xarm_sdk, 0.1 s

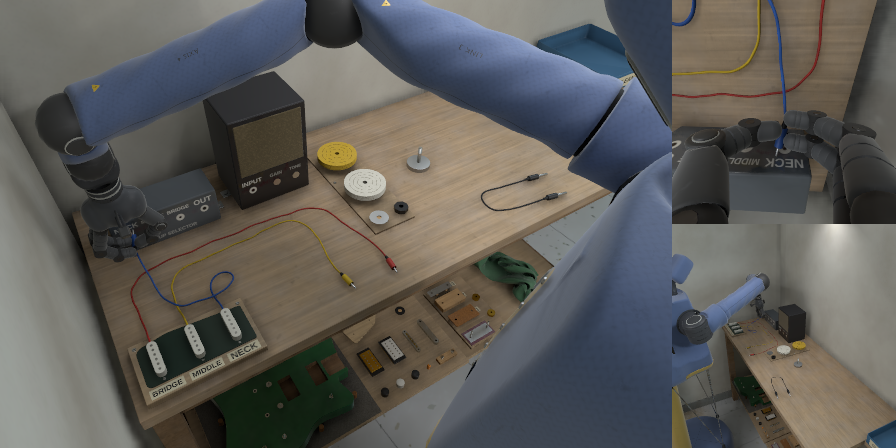R 841 264 50, 13 -7 -99, 26 96 -4, 1, tips 0 -14 159, 15 9 162, -15 10 161. Base. Camera 47 431 821, 52 -47 -71, -68 -74 0
arm.set_servo_cartesian([841.0, 264.2, 50.5, -177.9, 8.2, 165.0])
arm.set_gripper_position(7)
arm.move_thumb(0.0, -14.2, 159.0)
arm.move_index(15.2, 8.8, 161.7)
arm.move_middle(-15.2, 10.4, 160.6)
base.move(0.0, 0.0, 0.0)

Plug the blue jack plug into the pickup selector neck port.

arm.set_servo_cartesian([840.7, 266.9, 49.4, -177.9, 8.1, 165.1])
arm.set_gripper_position(0)
arm.move_thumb(0.0, -9.2, 157.0)
arm.move_index(15.2, 3.8, 158.3)
arm.move_middle(-15.2, 5.9, 158.3)
base.move(-0.2, 0.1, 0.0)
